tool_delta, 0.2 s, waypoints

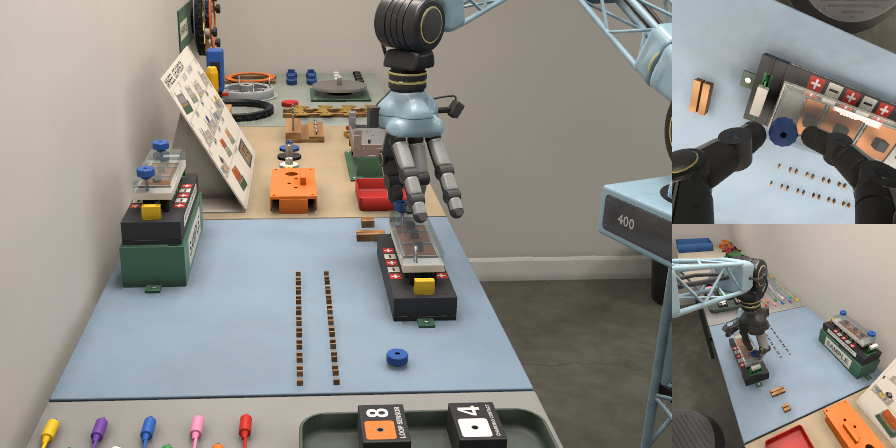R 112 435 1298, 0 100 0, 35 0 -94, 33, tips 0 -29 176, 30 125 157, 0 27 178, -30 125 157. Camera 558, 0 35 94, 100 0 0

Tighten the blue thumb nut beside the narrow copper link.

R500501500501501456501t500500500i500500500m500500500r500500500
